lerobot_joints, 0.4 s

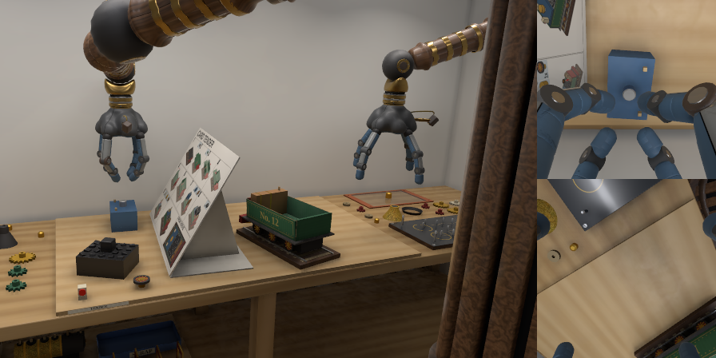R joints 48 91 -114 119 78 -69 -32, 568 -201 198, 0 0 -100, -24 97 0, 195, tips 0 -107 179, 107 0 179, 0 107 179, -107 0 179. L joints 44 72 -87 54 74 -82 -34, 826 477 159, -1 -1 -100, -71 70 0, 39, tips 0 29 178, 30 0 179, 0 -29 179, -30 0 179. Torso joints 494. Base. Camera -449 611 479, 88 -39 -25, -40 -92 5
{"right_j1.pos": 48.4, "right_j2.pos": 91.0, "right_j3.pos": -114.1, "right_j4.pos": 118.7, "right_j5.pos": 78.3, "right_j6.pos": -68.5, "right_j7.pos": -31.6, "right_grip.pos": 100, "right_thumb_x.pos": 0.0, "right_thumb_y.pos": -107.4, "right_thumb_z.pos": 178.8, "right_index_x.pos": 107.1, "right_index_y.pos": 0.2, "right_index_z.pos": 179.0, "right_middle_x.pos": -0.2, "right_middle_y.pos": 107.1, "right_middle_z.pos": 179.0, "right_ring_x.pos": -107.3, "right_ring_y.pos": -0.1, "right_ring_z.pos": 179.1, "left_j1.pos": 44.5, "left_j2.pos": 72.3, "left_j3.pos": -87.5, "left_j4.pos": 53.8, "left_j5.pos": 74.5, "left_j6.pos": -81.7, "left_j7.pos": -34.3, "left_grip.pos": 20, "left_thumb_x.pos": 0.0, "left_thumb_y.pos": 29.5, "left_thumb_z.pos": 178.5, "left_index_x.pos": 29.6, "left_index_y.pos": -0.1, "left_index_z.pos": 178.6, "left_middle_x.pos": -0.2, "left_middle_y.pos": -29.4, "left_middle_z.pos": 178.6, "left_ring_x.pos": -29.8, "left_ring_y.pos": 0.4, "left_ring_z.pos": 178.8, "t1.pos": 493.6, "forward.pos": 0.0, "left.pos": 0.0, "turn_left.pos": 0.0}

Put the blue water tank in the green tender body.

{"right_j1.pos": 48.4, "right_j2.pos": 91.0, "right_j3.pos": -114.2, "right_j4.pos": 118.7, "right_j5.pos": 78.2, "right_j6.pos": -68.5, "right_j7.pos": -31.6, "right_grip.pos": 100, "right_thumb_x.pos": 0.0, "right_thumb_y.pos": -107.8, "right_thumb_z.pos": 178.5, "right_index_x.pos": 106.6, "right_index_y.pos": 0.1, "right_index_z.pos": 179.0, "right_middle_x.pos": -0.2, "right_middle_y.pos": 107.2, "right_middle_z.pos": 178.9, "right_ring_x.pos": -107.0, "right_ring_y.pos": -0.1, "right_ring_z.pos": 178.8, "left_j1.pos": 42.9, "left_j2.pos": 71.1, "left_j3.pos": -89.0, "left_j4.pos": 49.6, "left_j5.pos": 74.7, "left_j6.pos": -78.5, "left_j7.pos": -39.5, "left_grip.pos": 20, "left_thumb_x.pos": 0.0, "left_thumb_y.pos": 29.7, "left_thumb_z.pos": 178.6, "left_index_x.pos": 29.8, "left_index_y.pos": -0.1, "left_index_z.pos": 178.5, "left_middle_x.pos": -0.2, "left_middle_y.pos": -29.6, "left_middle_z.pos": 178.4, "left_ring_x.pos": -30.1, "left_ring_y.pos": 0.4, "left_ring_z.pos": 178.3, "t1.pos": 494.3, "forward.pos": 0.0, "left.pos": 0.0, "turn_left.pos": 0.0}
